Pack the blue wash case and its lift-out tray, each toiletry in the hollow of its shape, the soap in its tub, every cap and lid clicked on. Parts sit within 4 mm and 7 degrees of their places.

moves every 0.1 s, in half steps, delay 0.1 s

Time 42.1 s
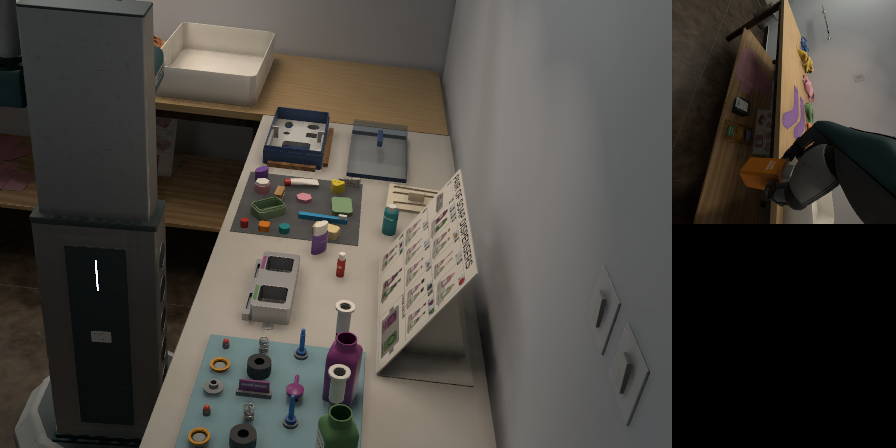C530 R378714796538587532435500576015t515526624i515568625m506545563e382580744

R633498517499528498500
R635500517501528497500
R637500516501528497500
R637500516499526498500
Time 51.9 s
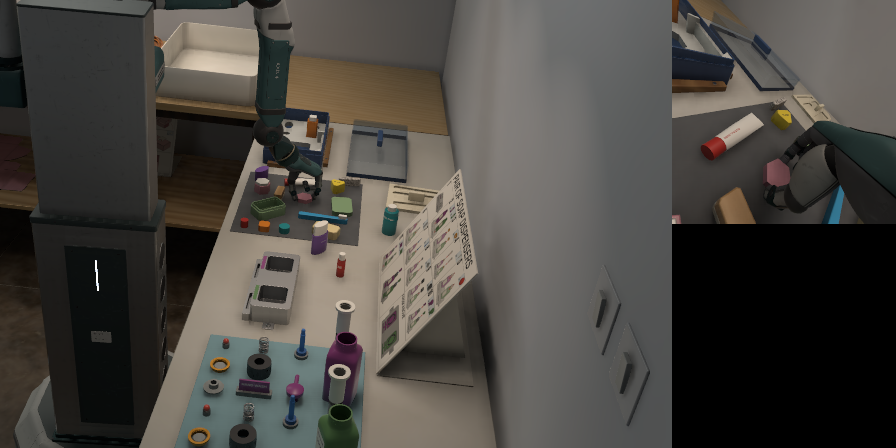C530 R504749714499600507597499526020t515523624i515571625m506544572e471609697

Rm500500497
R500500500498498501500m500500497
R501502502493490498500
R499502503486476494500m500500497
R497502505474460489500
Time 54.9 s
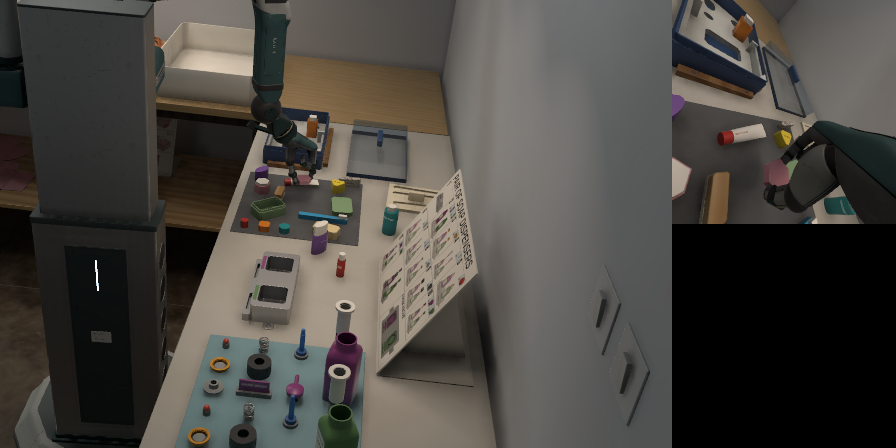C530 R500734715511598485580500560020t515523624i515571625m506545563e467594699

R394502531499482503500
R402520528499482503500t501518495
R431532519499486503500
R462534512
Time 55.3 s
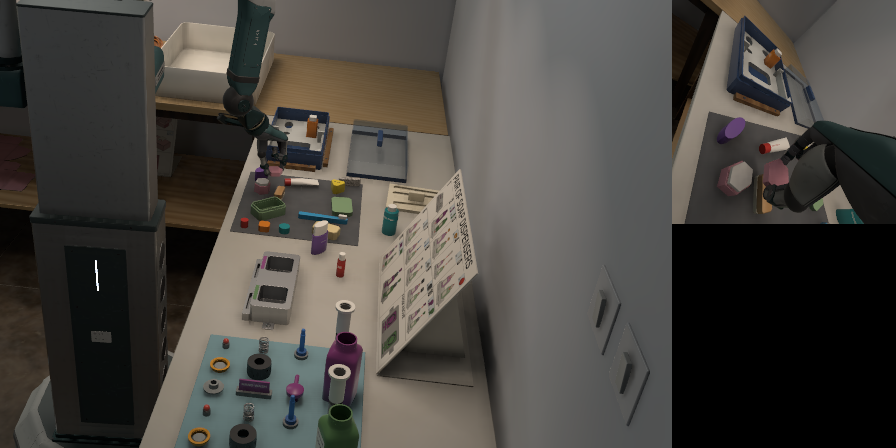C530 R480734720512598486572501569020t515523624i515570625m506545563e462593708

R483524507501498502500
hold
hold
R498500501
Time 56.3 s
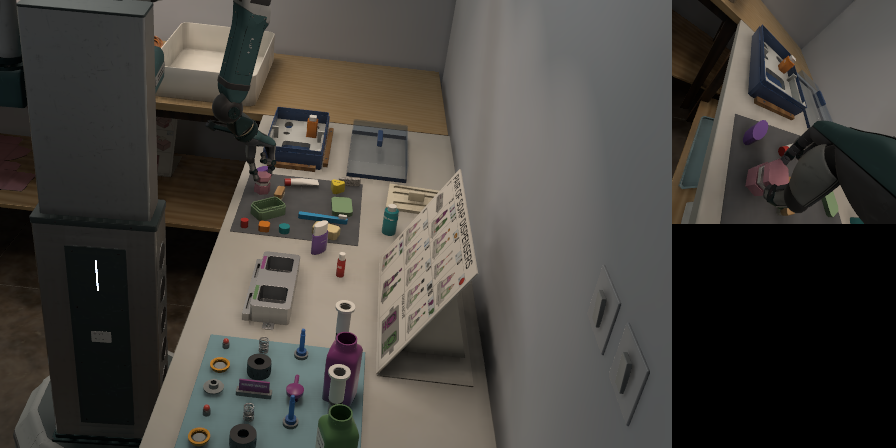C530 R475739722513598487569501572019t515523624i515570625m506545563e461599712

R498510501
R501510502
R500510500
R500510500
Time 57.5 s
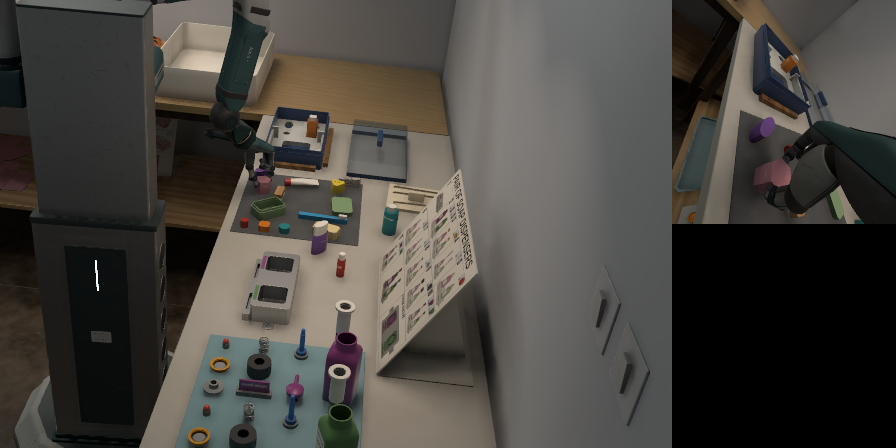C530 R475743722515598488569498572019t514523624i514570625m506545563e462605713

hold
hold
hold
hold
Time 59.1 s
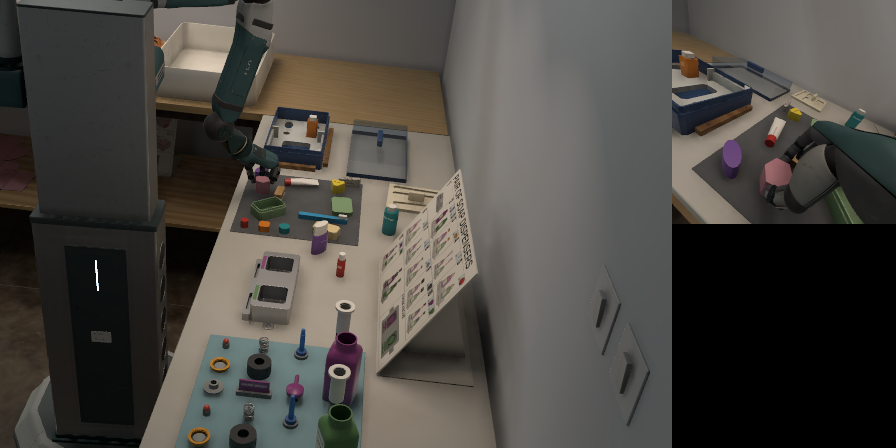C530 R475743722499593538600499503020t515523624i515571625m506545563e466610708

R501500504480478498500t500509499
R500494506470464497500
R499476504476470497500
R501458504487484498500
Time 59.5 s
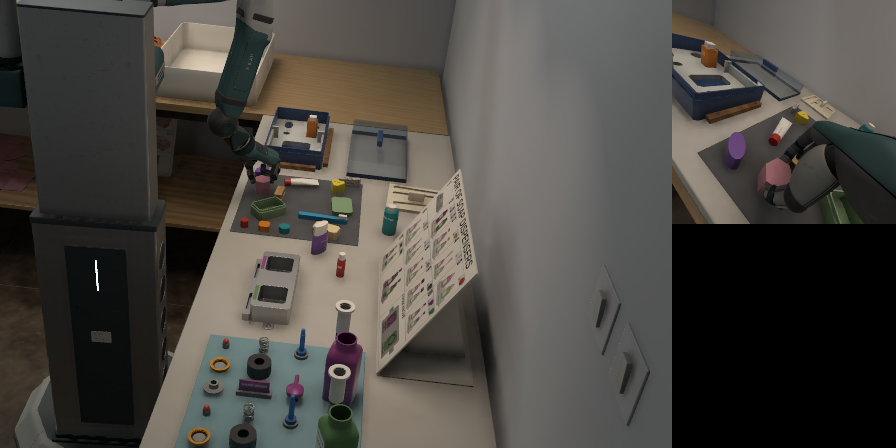C530 R475742722496597523598499521020t515523624i515571625m506545563e465607708

R501450502494494500500
R500452500498498501500
R498468501
R501486502
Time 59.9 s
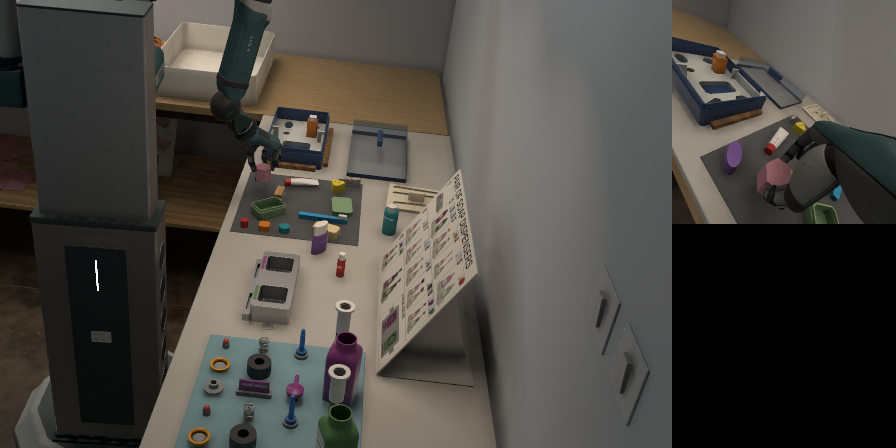C530 R475733722495598519597500525020t515523624i515571625m506545563e463596708

hold
hold
hold
R505484511500498500500t501513497i501488498
R515468527500496500500
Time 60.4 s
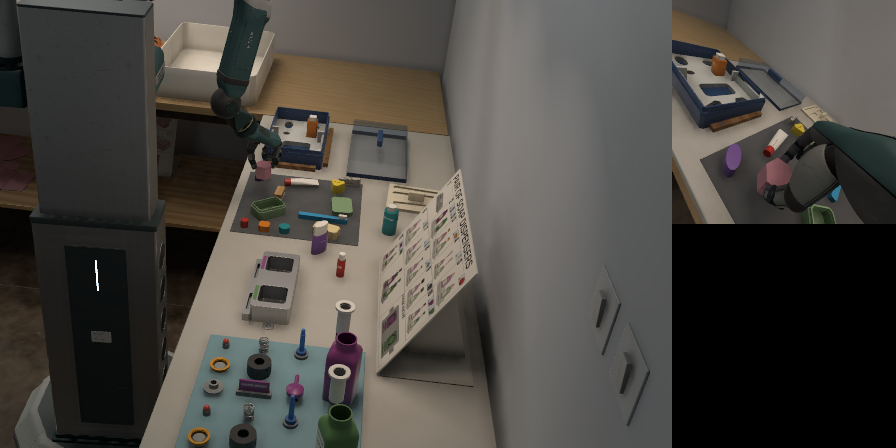C530 R475732722495598519597500525020t515523624i515571625m506545563e463594708

R535454558500492500500t501514497i501487497
R551450589501488502500
R560464607501488502500
R565484614501488502500
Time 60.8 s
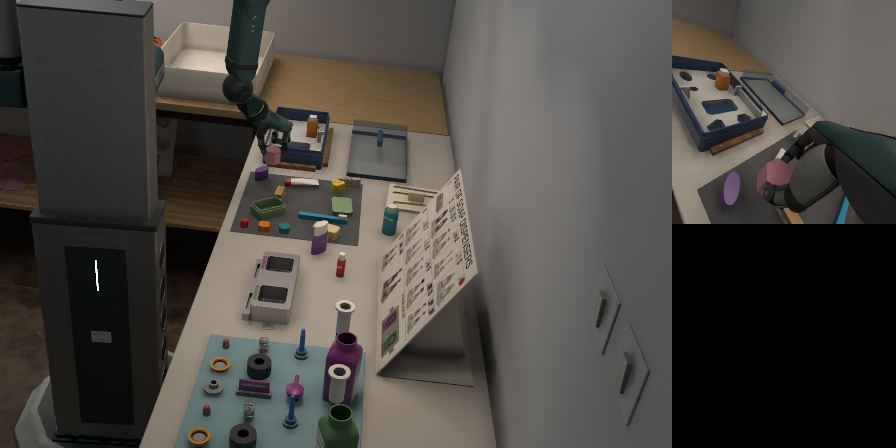C530 R482723733494598519595500531020t515523624i515571625m506545563e457584710

R565496616502488499500
R565500616502490499500
R560508605502492499500
R551520591502494499500
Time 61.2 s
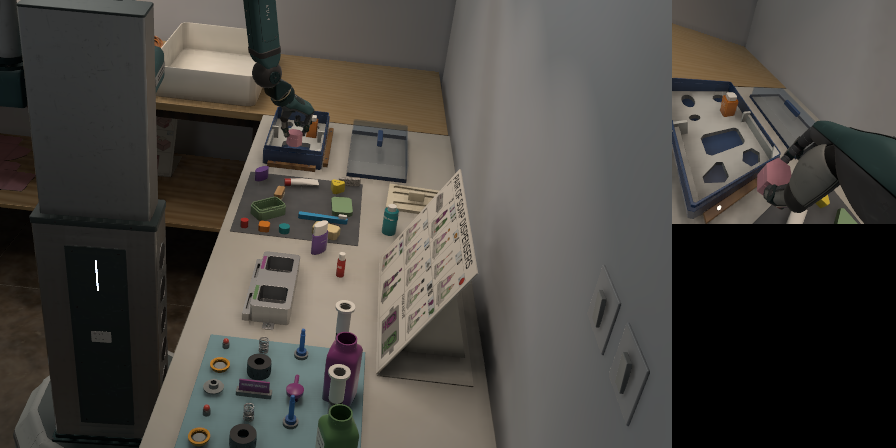C530 R496721758491598519592501538020t515523624i515571625m506545563e454587717

R536544562502496499500
R519564534
R506566513
R501552502
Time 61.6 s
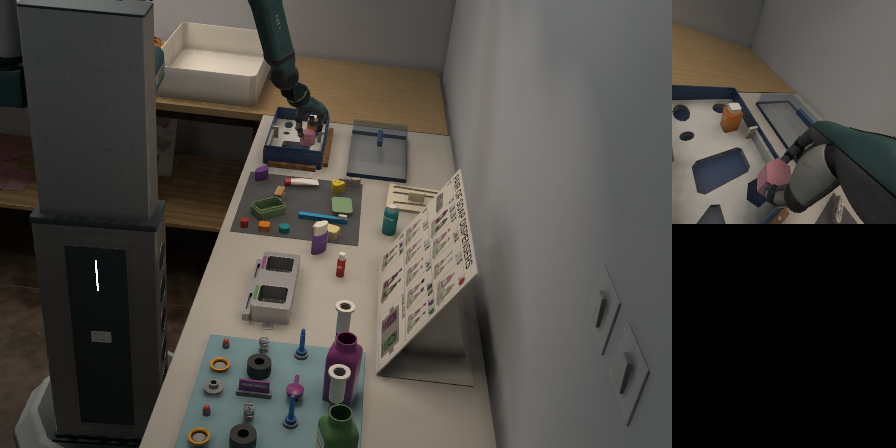C530 R504730772490598519591501542020t515523624i515571625m506545563e455600722

R499530496
R499514496500500500500
hold
hold
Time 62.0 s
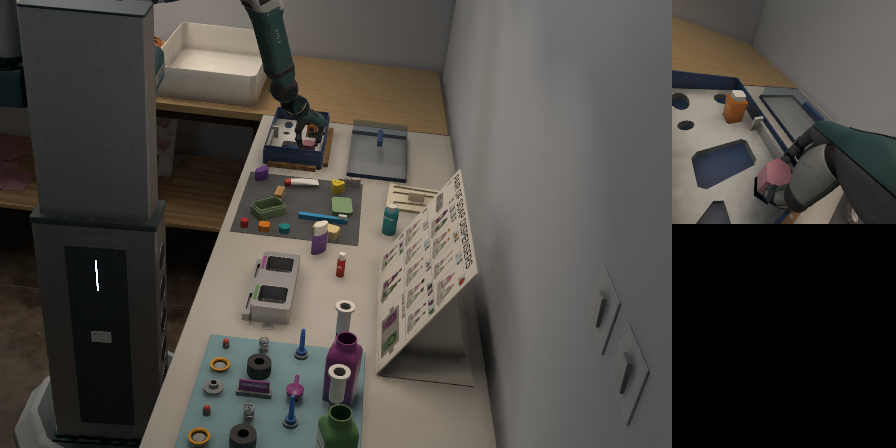C530 R504737773490598519591501542020t515523624i515571625m506545563e455607723

hold
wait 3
R497500499501498497500
R497504499
R498508501499498498500
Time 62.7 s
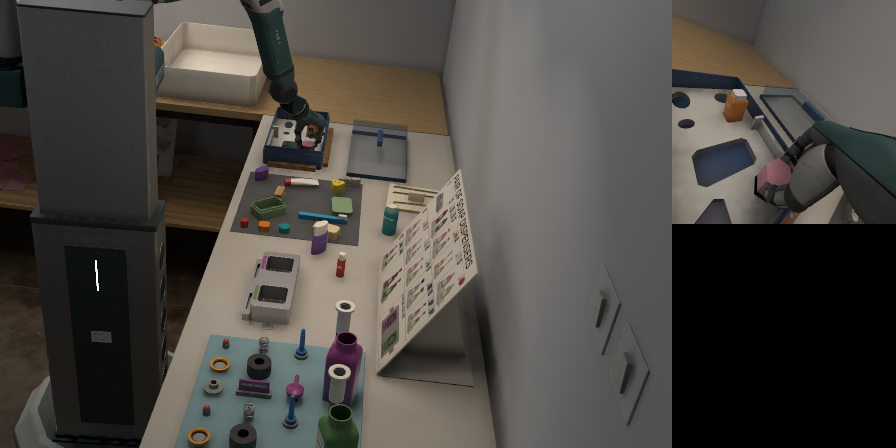C530 R504738772491598519591500542020t515523624i515571625m506545563e455607723

R498510501t499513497i502487497
R500510500
R500510500
R500510500
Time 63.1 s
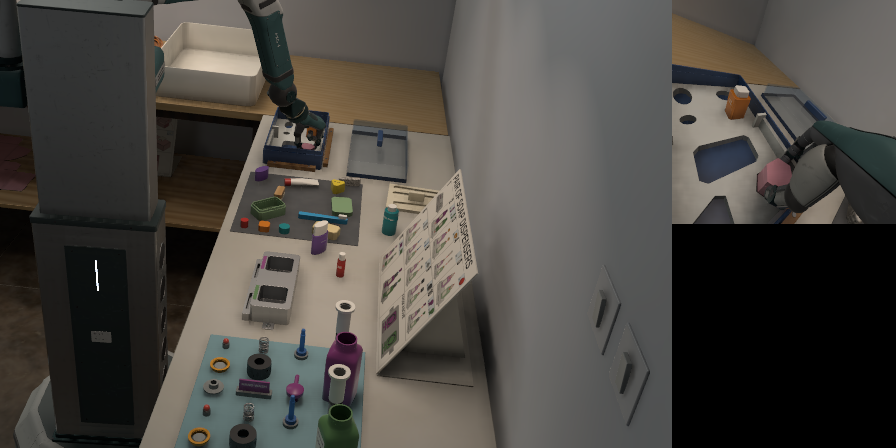C530 R504740773492598519590500543020t514523624i515571625m506545563e455609723

R500512500
R500512500
R500508500
Rt502513497
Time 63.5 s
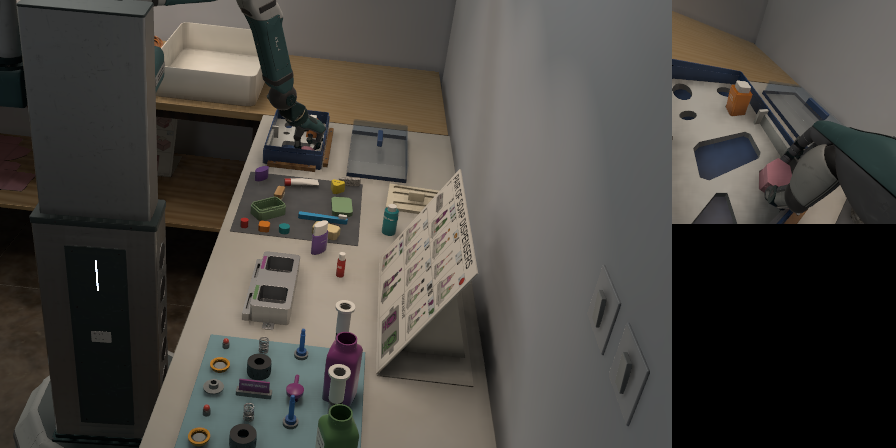C530 R503742773491598519590500543020t513523624i515571625m506545563e456611723

hold
hold
Rt501507499i501494499
Rt499500500i500501500
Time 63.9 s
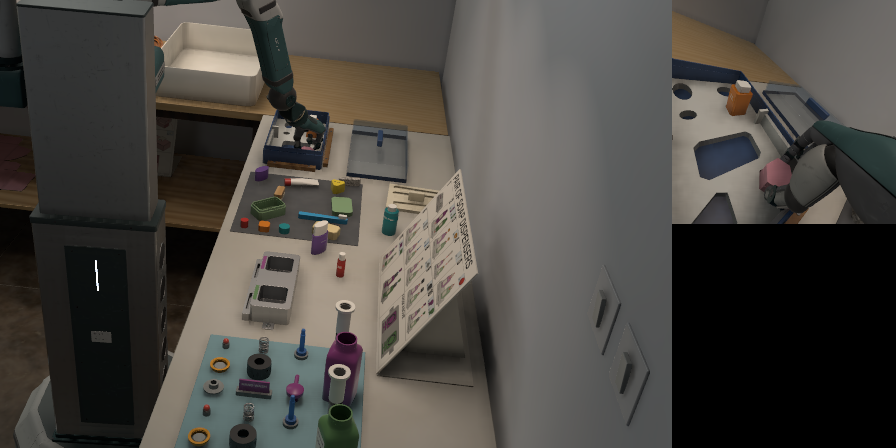C530 R503742773492598519590499543020t514523624i515571625m506545563e456612723

Rt500498500i500502500
Rt500497500i500504500
hold
hold
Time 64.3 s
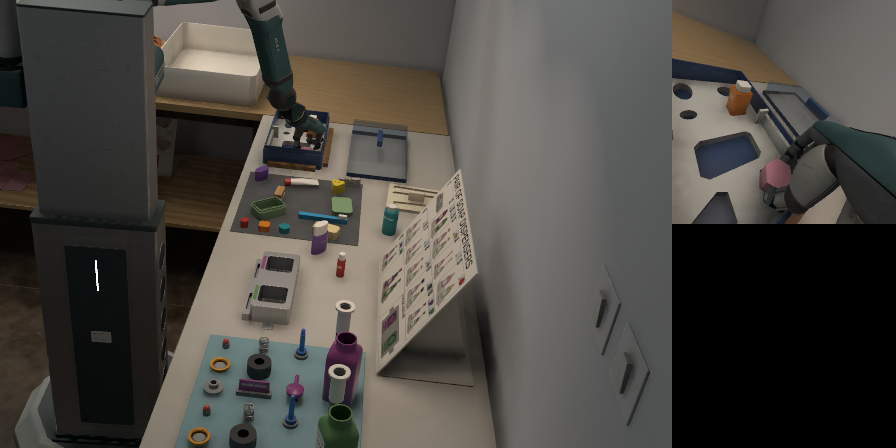C530 R503742773492598519590499543023t514520624i515572625m506545563e456612723

hold
Ri499504500
hold
Ri499505500
hold
Ri499506500
hold
R503492501
R503478501i499506501
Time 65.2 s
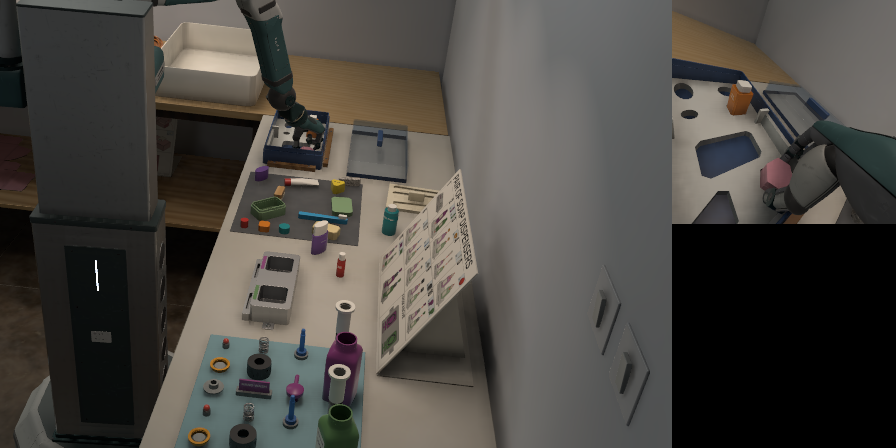C530 R503742772492598519590499543025t514520624i515574625m506545563e456612723

R503456495
R501432483500504500500t500499500i500498500m500499502
R505430456500508500500t501486500i501509500m500499506
R511452419501516502500t501479500i501516500m500498507
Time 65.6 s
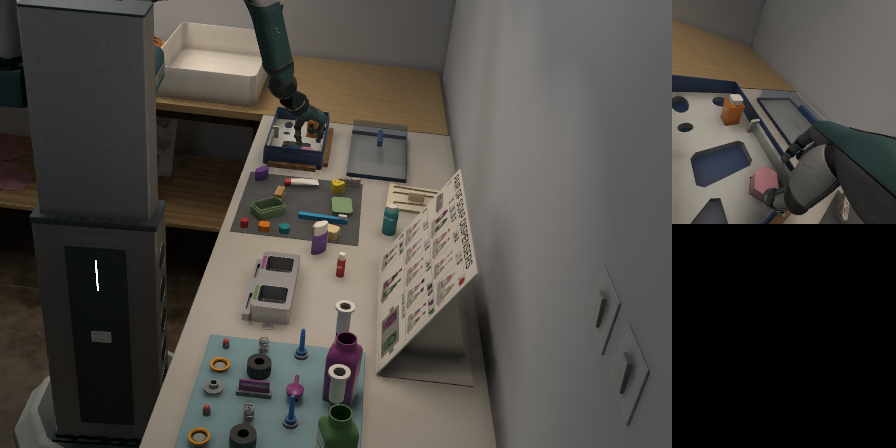C530 R504731770492598520591499541027t514519624i514578626m506544564e455603722

R516478390501522502500m500499507
R518494375503524501500m500500506
R518498369502526499500
R519500366500528500500
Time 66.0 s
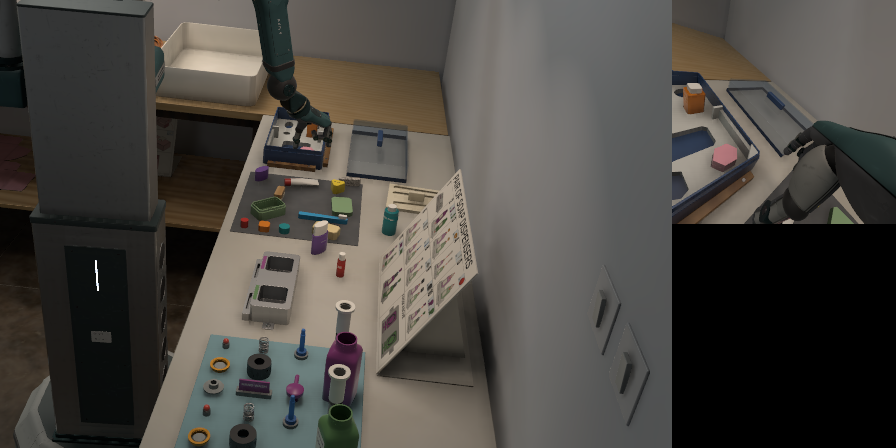C530 R507727746495597522597499526055t515499624i515594626m506543573e460593712

R519500366501530502500
R519502364501530502500
R521502364500530500500
R520500362502532499500
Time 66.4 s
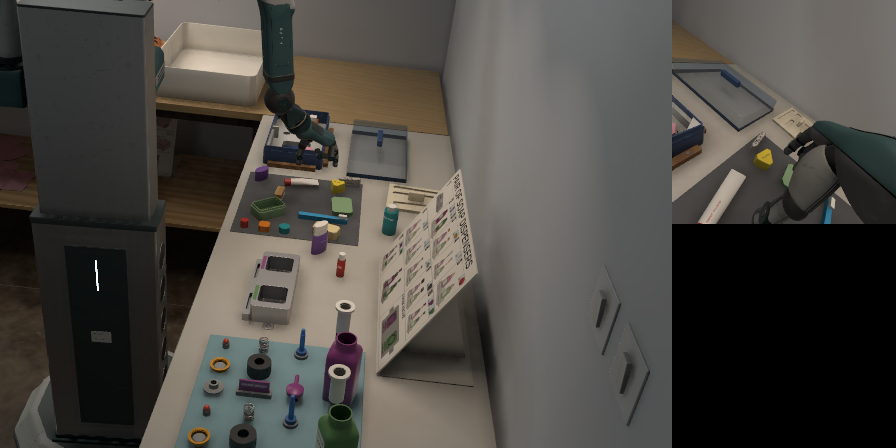C530 R511727719499597524600500505056t515498624i515595626m506543574e466590697

R520502362502532499500
R521504364500532500500
R517520367500532500500
R518542375502530499500
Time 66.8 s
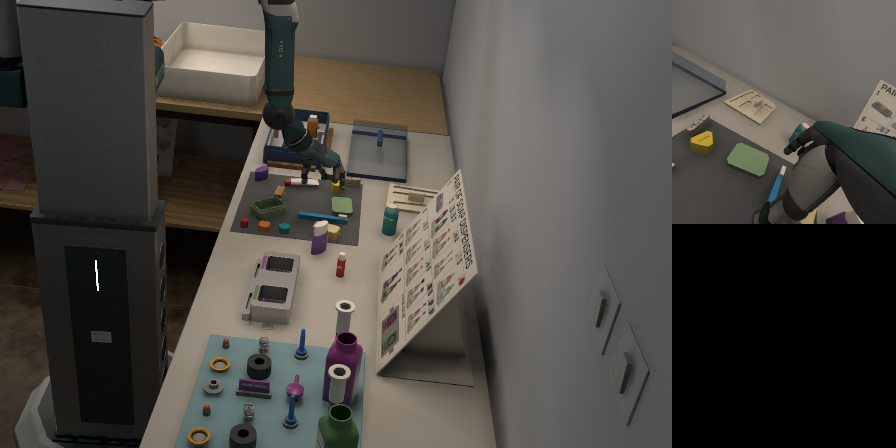C530 R515727691505597525598500481056t515498624i515595626m506543574e471590680

R515556399500524500500
R510556430500516500500
R505542461
R501522483
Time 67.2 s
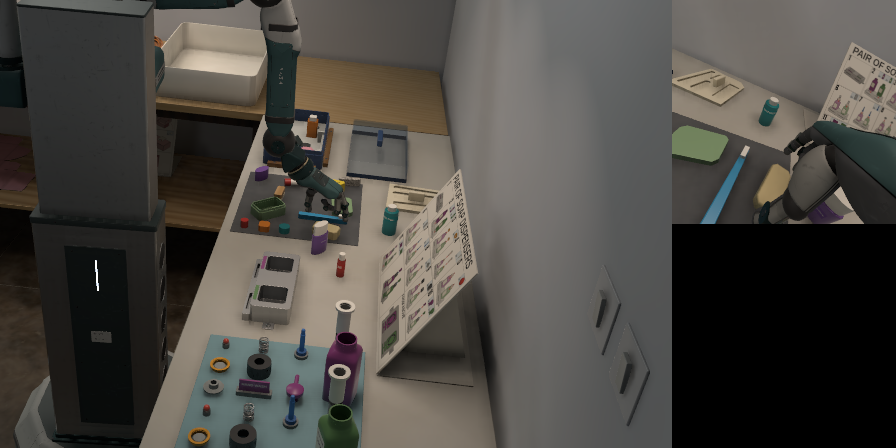C530 R518738673509596525594500466056t515498624i515595626m506543574e474600667

R500508492
hold
hold
R500500500500500500500
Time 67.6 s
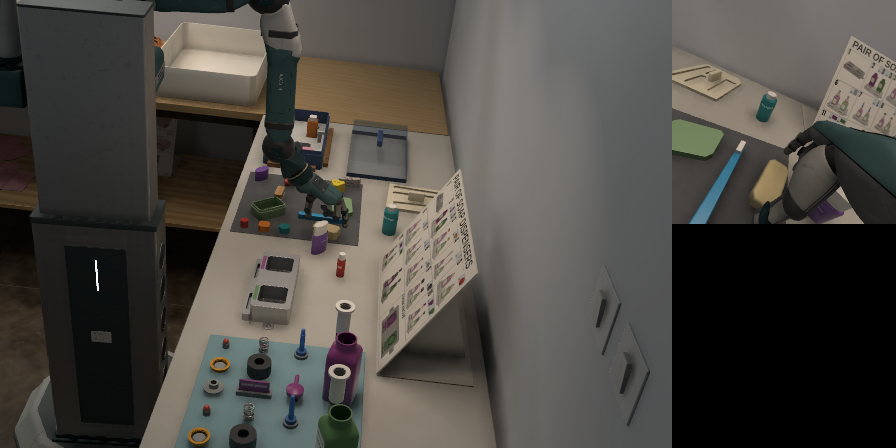C530 R518740672509597524594500465056t515498624i515595626m506543574e475603666

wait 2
R502508499
R502518499t500505500i500497500
R500526500
R500528500t500505500i500497500
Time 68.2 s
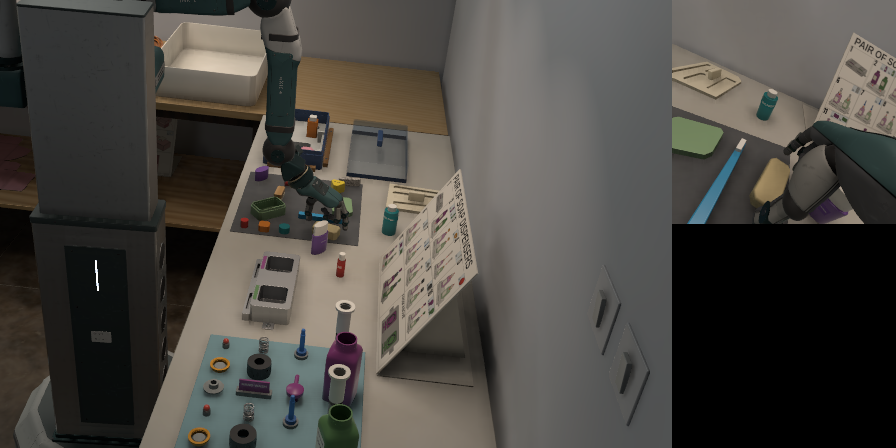C530 R518743671509597524594500465053t515501624i515593626m506543574e475605666

R500518500t500505500i500497500
R497508499t500505500
Rt500505500i500497500
Rt500504500i500497500
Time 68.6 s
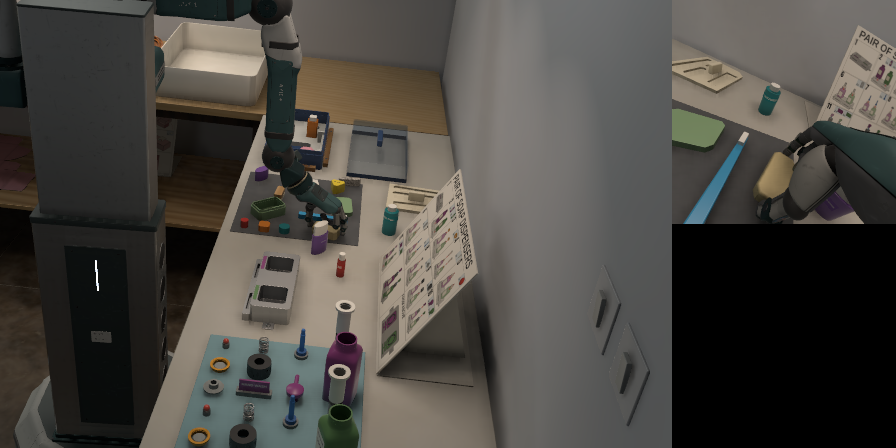C530 R518746671509597524594500465045t515506624i515590626m506543574e476609665

Rt500499500
Ri500497500
Rt500503500i500499500
Rt500508500i500495500m500500498
Rt500511500i500493500m500500497
Rt501509500i500492500m500500497
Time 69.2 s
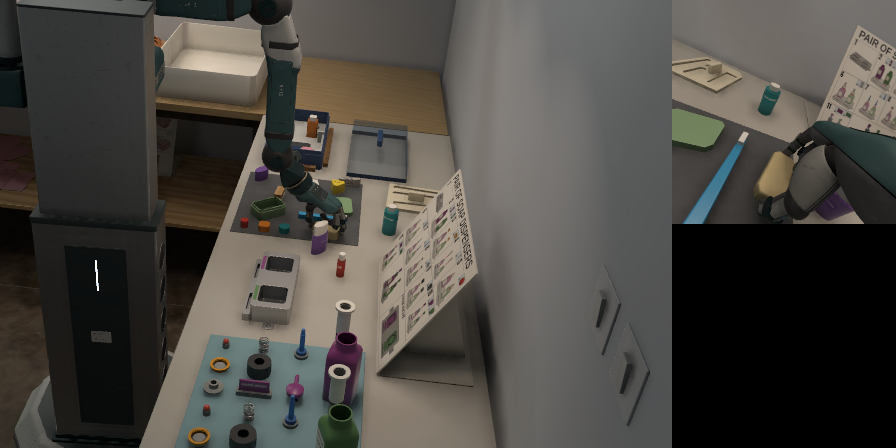C530 R518746671509597524594500465042t515509624i515587626m506543573e476609665

Rt501509500i501491500m500500497
R501502502496494501500m500500497
R503502501490486503500m500500497
R503500503478470505500m500500497
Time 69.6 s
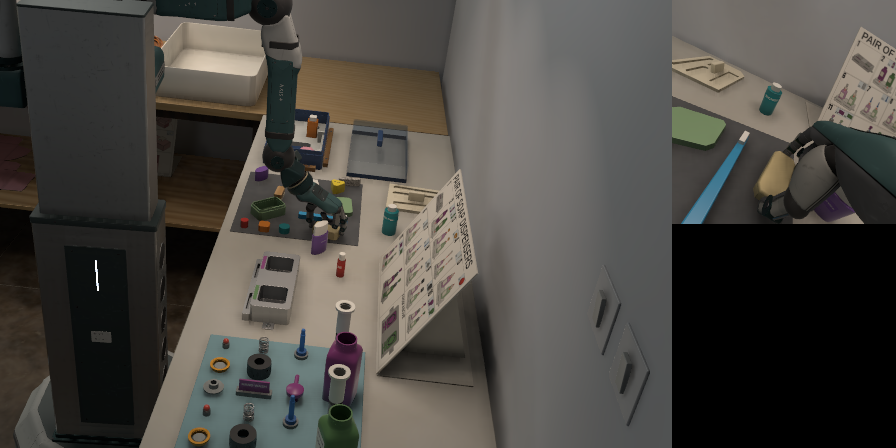C530 R518746671508597522595500468041t515509625i515587626m506543569e476609666

R502500508466454506500
R500502508461446504500t498509499m500500497
R498502507461444502500
R498502507460442498500
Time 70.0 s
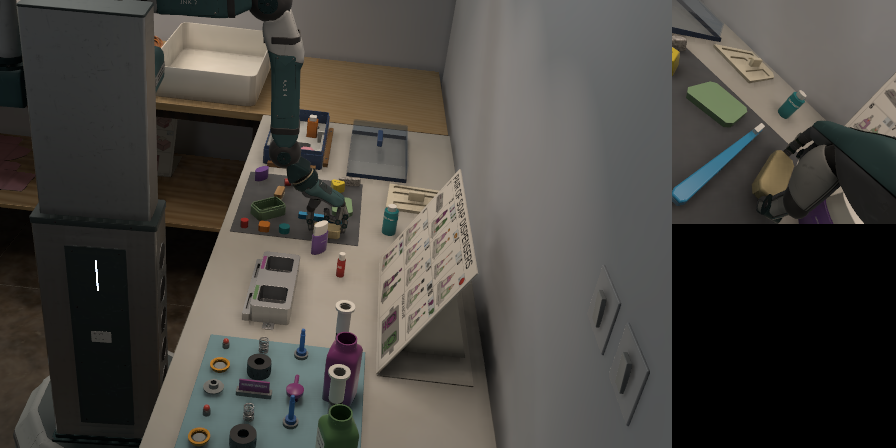C530 R519746672501600499600499501041t516509624i516587626m506543566e476607667

R497502509460442492500i500491500m500501498
R494502508460446487500
R494504506462450485500
R495502506471462488500
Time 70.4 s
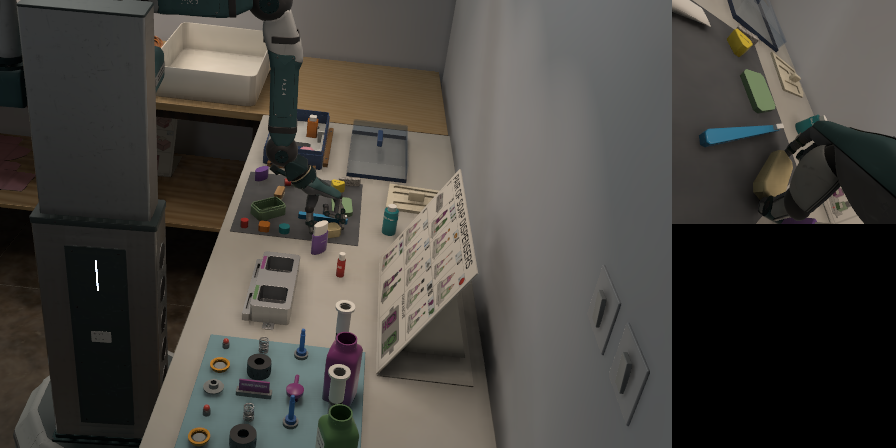C530 R518746672514595472591499542041t514510624i515587626m506544563e476608670

R499500503483480493500t502508500m500501499
R500500500502502499500
R501498497515518508500
R503490497520526511500
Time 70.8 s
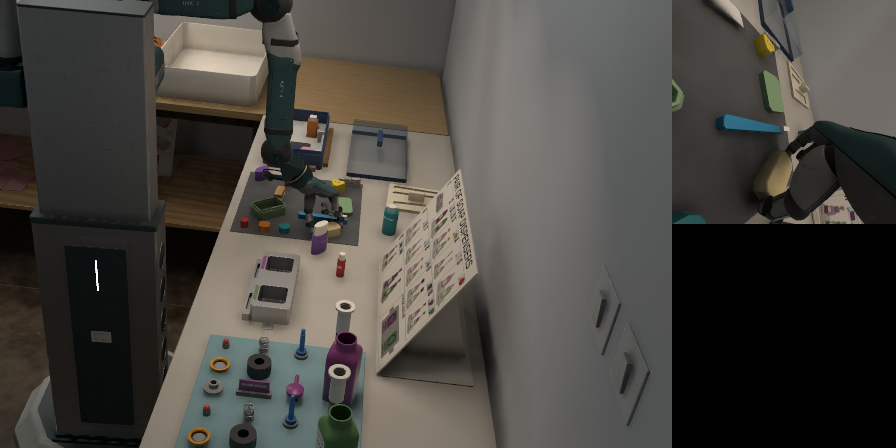C530 R518746672520592467587499550042t515509624i515587626m506545562e476609672

R503478497520526511500
R501458497513518507500t500509500
R500444500
R500454500
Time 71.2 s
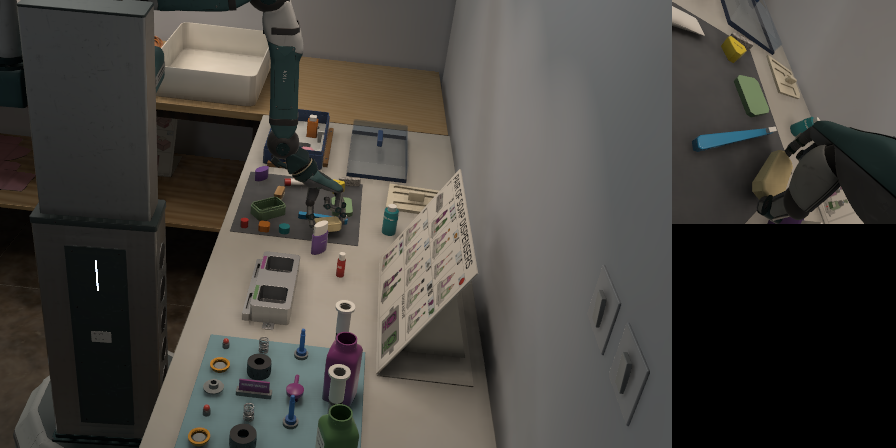C530 R518740672510596475593500536042t516509624i515587626m506545562e475603670

R500472500500500500500
R500488500
hold
hold
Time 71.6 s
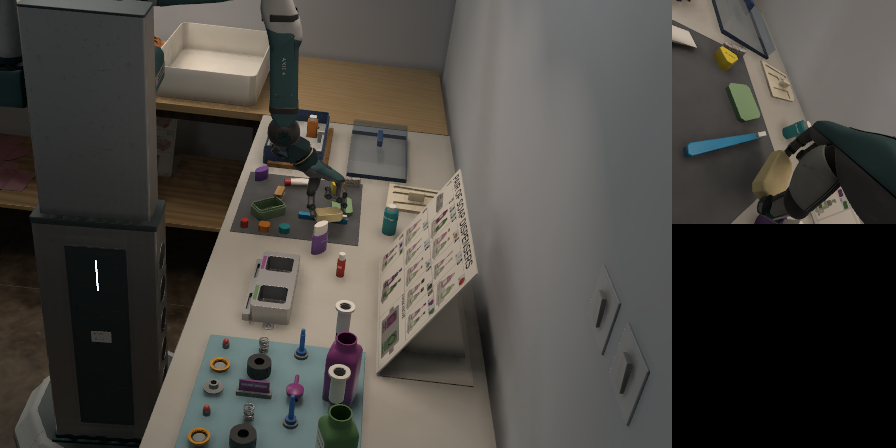C530 R518735672510596476593500536042t515509624i515587626m506545562e474596670

R489484505t499510499i501490500
R473472515500496500500t499512499i501488500
R441470533498490501500t499513499i501487500
R410480549498486501500t501514499i501486499
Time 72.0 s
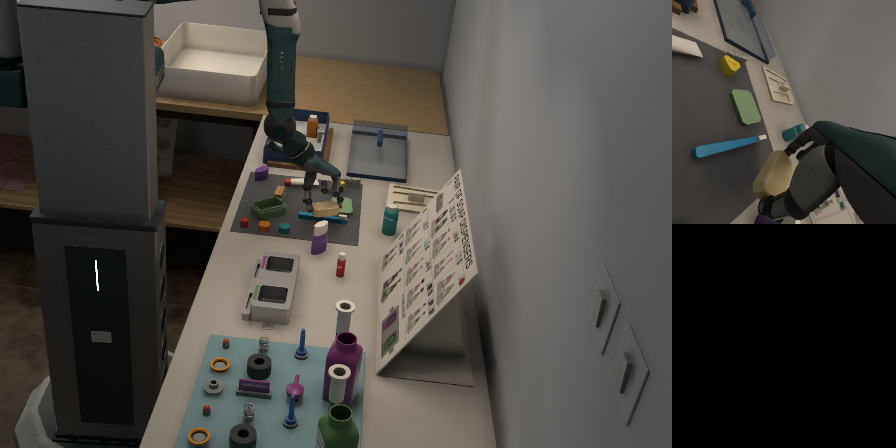C530 R514731674511596476592500538041t514510624i515587626m506545562e473593671

R393490560500482500500
R386500565498478501500
R395514560498478501500
R409528551500480500500
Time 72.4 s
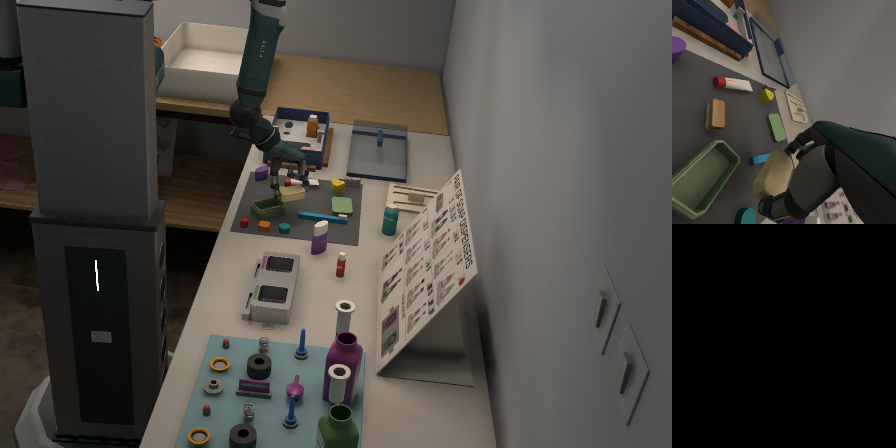C530 R492729687514596476586500551041t514510624i516586625m506545562e470589681

R440536535500486500500
R469534520501492502500
R486522510
hold
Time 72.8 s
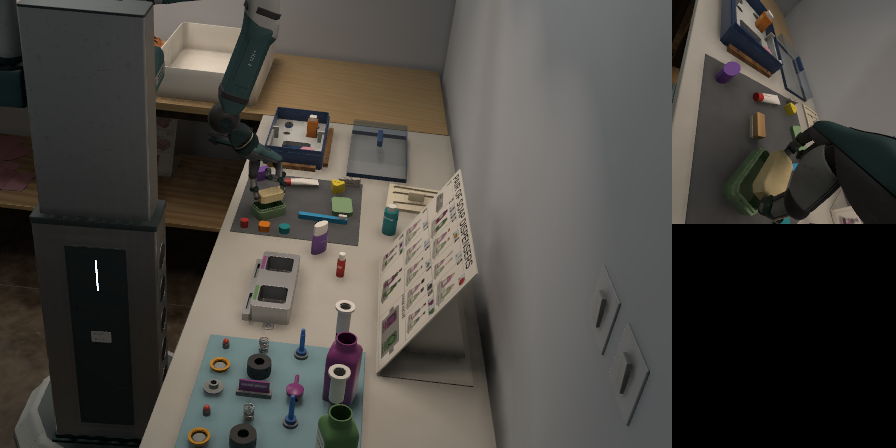C530 R481736693516596478581500559041t514510624i516586625m506545562e471598690

R499502503
R500500500
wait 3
R500502500
R500506500501500497500
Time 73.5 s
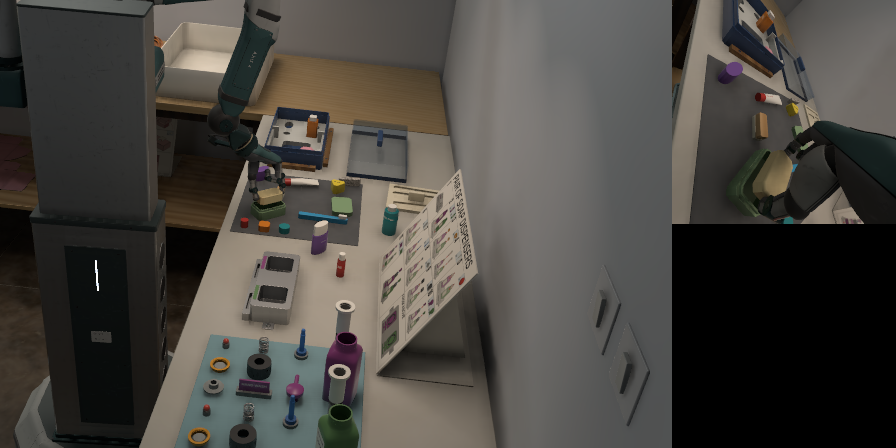C530 R480737693515596478581501559041t514510624i516586625m506545562e471599690

R499510498
R499510498
R500510500
R500510500
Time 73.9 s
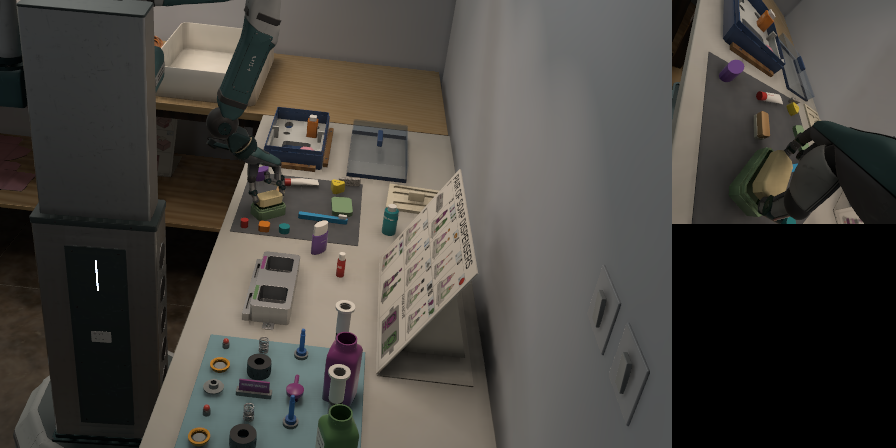C530 R480739693516596478581499558041t514510624i516586625m506545562e472602690

R500510500
R500510500
R500508500
Rt502514499i500487500
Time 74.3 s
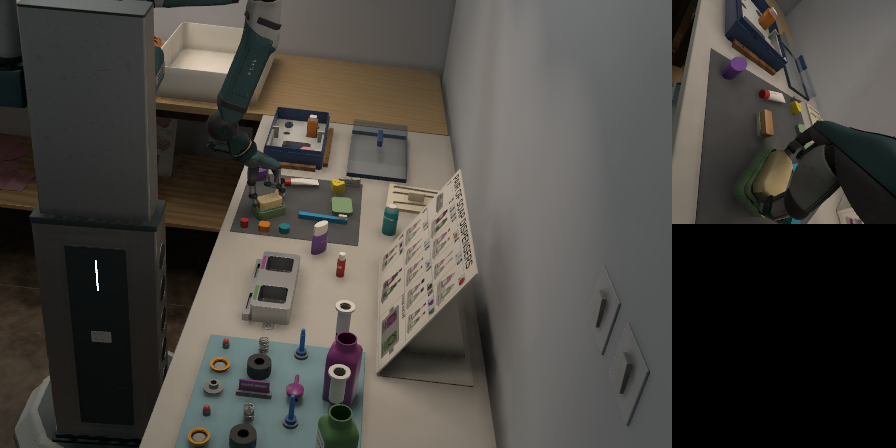C530 R480741693516596478581499558041t514510624i516586625m506545562e472604691

hold
hold
Rt501507500i500493500
Rt499500500i501500500
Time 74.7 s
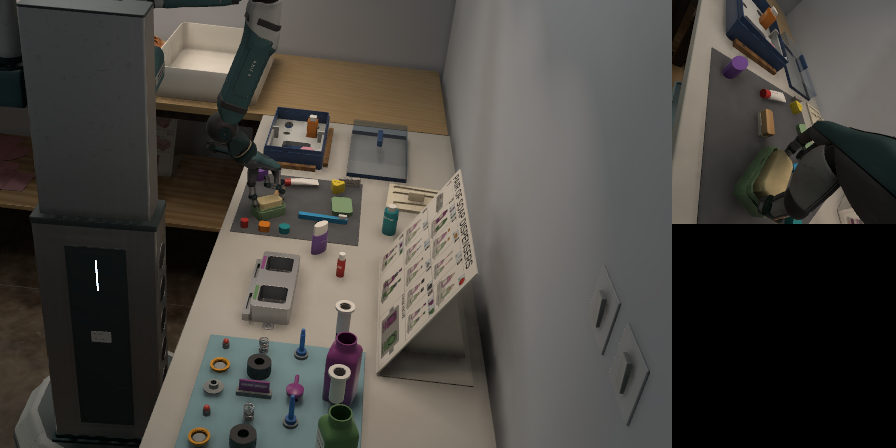C530 R480741693516596478581499558041t515510624i515587626m506545562e472605691

Rt500498500i501502500
Rt500496500i501504500
Rt500492500i500506500m500499503
Rt500492500m500499506
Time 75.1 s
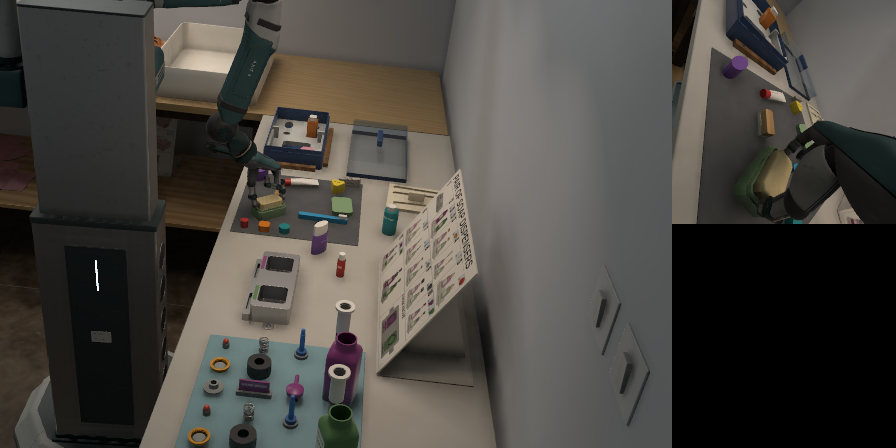C530 R480741693516596478581499558045t515508624i516589626m506545562e472605691

Rt500495500i499502500
Rm500500506
Rm500500506
Rm500499505
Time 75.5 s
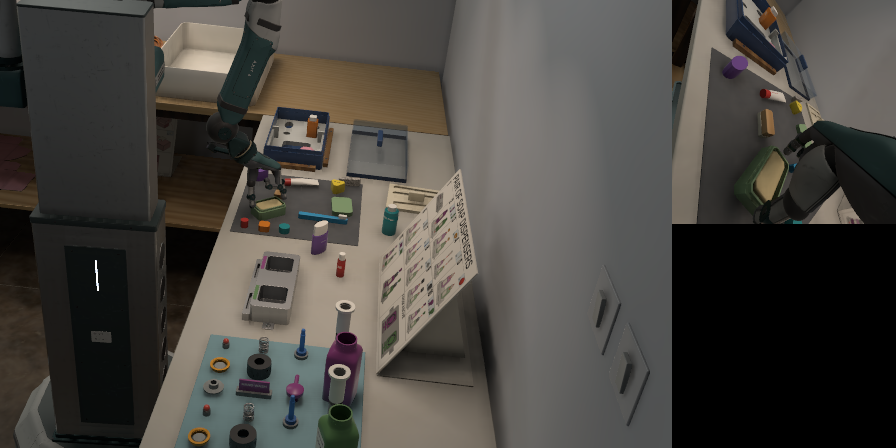C530 R480741693517596478581499558053t515501624i515593626m506544569e472605691

hold
hold
R512486498503506501500m500500501
R532466494507512502500
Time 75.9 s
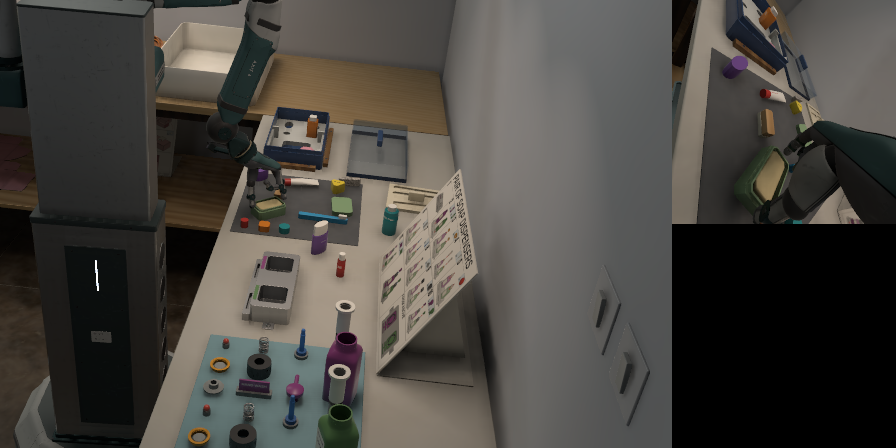C530 R480741693517596478581499558053t515501624i515593626m506543574e472605691

R567444488515526502500
R600432477521540502500t500505500i500495500
R619444465528550502500t500512500i500489500
R620468454532554503500i500489500
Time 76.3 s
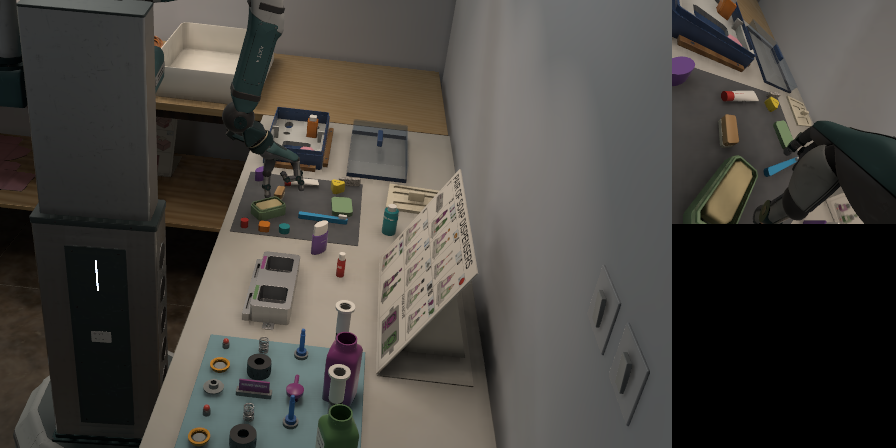C530 R494731691512598485591495542052t515501624i515592626m506543574e471592685

R606488442532556501500t500511500i500489500
R588496433533556498500t500510500i500489500
R562500424532556496500t500509500i500490500
R538500419532556496500t500507500i500494500
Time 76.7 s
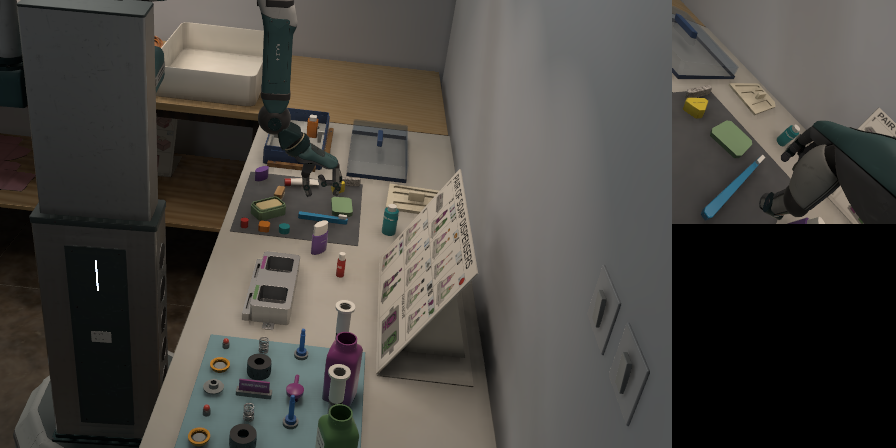C530 R516727681509599506600491500031t515515625i515578626m506543574e472590673

R512502417534556496500t500502500i500497500
R491502417534556494500t500499500i500498500
R471502421531552492500t501503499i501494499m500500499
R461502428529548491500t500502500i500499500m499500500
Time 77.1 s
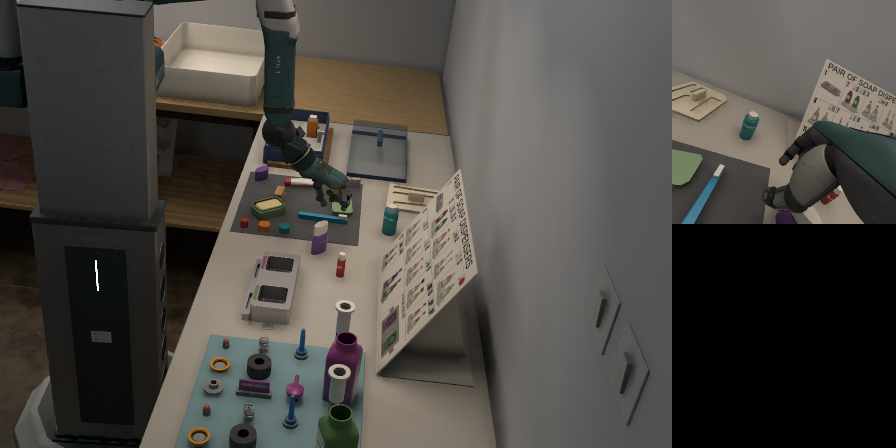C530 R521727665518595525590494458022t515520625i515572626m506543574e472592661

R464502446521536493500i500501500m500500501
R475502466513524496500m500500501
R486502483508512498500
R496502493502504499500
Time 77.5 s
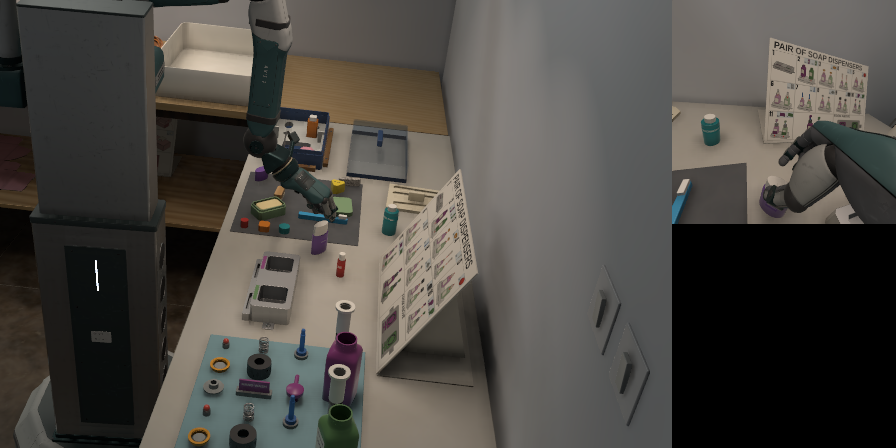C530 R514727654531589534575499434020t515522625i516571626m506543575e472594653

hold
hold
hold
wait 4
R497508499
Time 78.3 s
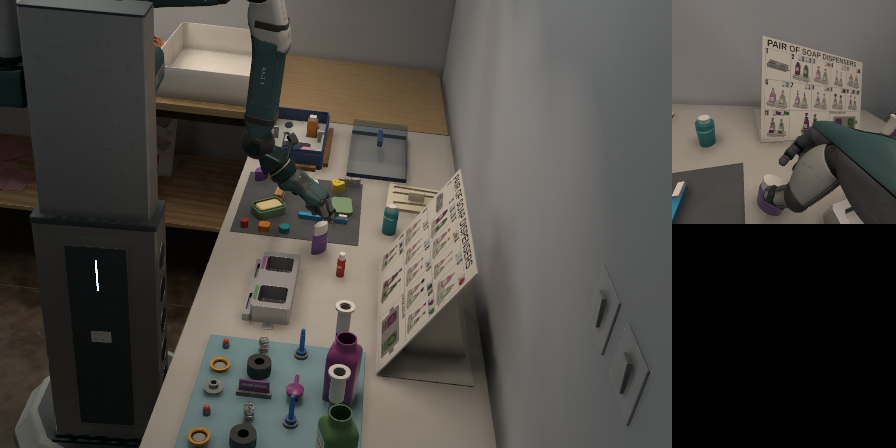C530 R514727653532589534574500433020t515522625i515571626m506543575e472594652

R497520497500502500500
R499534496
R499540498t500506500i499495500
R500532500500500500500
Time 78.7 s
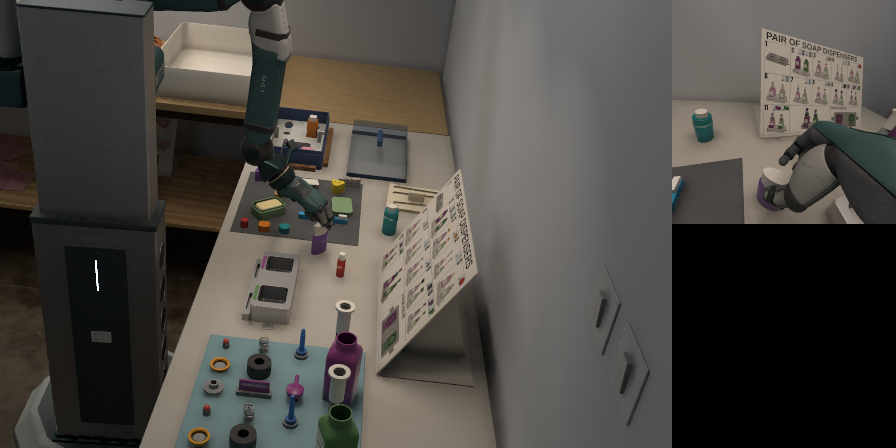C530 R514732652532588534574500432020t515522625i515571626m506543575e473598652

R498520501t500506500i500494500
Rt500505500i500494500
Rt500505500i501494500
R500500500t500505500i501494500
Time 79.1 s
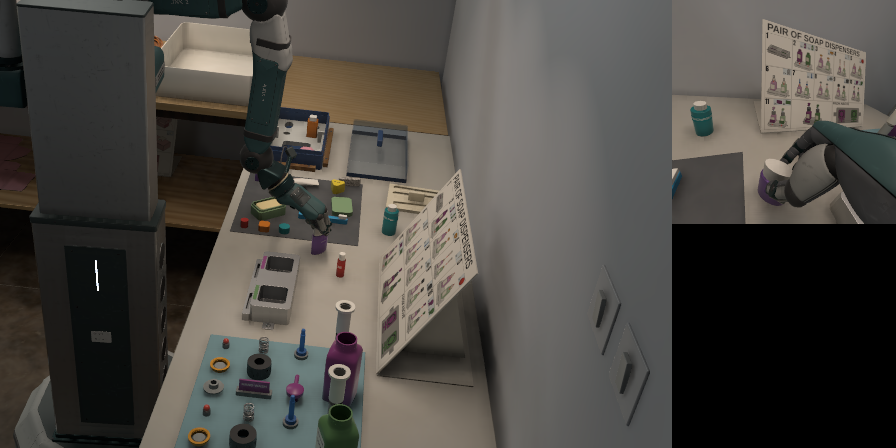C530 R514736653532588534574500432009t515530625i515564626m506543575e474603652

Rt500503500i500498500
R500500500t500505498i500494498m500500499
Rt501509497i502489496m500500497
Rt501513495i502486495
